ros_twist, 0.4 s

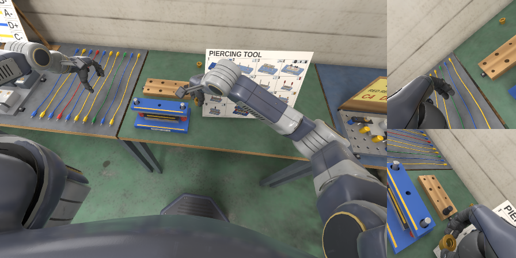R 490 51 191, 0 0 -100, 87 50 0, 23, tips 15 26 124, 24 62 125, 6 64 125, -10 43 56, -22 42 51. L 516 463 200, 0 0 -100, -100 0 0, 71, tips 15 -4 125, 24 -89 126, 7 -90 126, -10 -40 66, -22 -39 60. Base. Head 8 62. Camera 98 11 694, 46 6 -88, 14 -99 0

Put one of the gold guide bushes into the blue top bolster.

right_twist: {linear: {x: 0.017, y: 0.139, z: -0.024}, angular: {x: 0.00, y: 0.00, z: 0.00}}
right_gripper: {position: 0.008}
right_thumb: {thumb_x: 0.000, thumb_y: 0.000, thumb_z: 0.000}
right_index: {index_x: 0.000, index_y: 0.000, index_z: 0.000}
right_middle: {middle_x: 0.000, middle_y: 0.000, middle_z: 0.000}
right_ring: {ring_x: 0.000, ring_y: 0.000, ring_z: 0.000}
right_little: {little_x: 0.000, little_y: 0.000, little_z: 0.000}
left_twist: {linear: {x: 0.000, y: 0.000, z: 0.000}, angular: {x: 0.00, y: 0.00, z: 0.00}}
left_gripper: {position: 0.070}
left_thumb: {thumb_x: 0.000, thumb_y: 0.000, thumb_z: 0.000}
left_index: {index_x: 0.000, index_y: 0.000, index_z: 0.000}
left_middle: {middle_x: 0.000, middle_y: 0.000, middle_z: 0.000}
left_ring: {ring_x: 0.000, ring_y: 0.000, ring_z: 0.000}
left_little: {little_x: 0.000, little_y: 0.000, little_z: 0.000}
cmd_vel: {linear: {x: 0.000, y: 0.000}, angular: {z: 0.000}}
head: {pan: 0.00, tilt: 0.00}
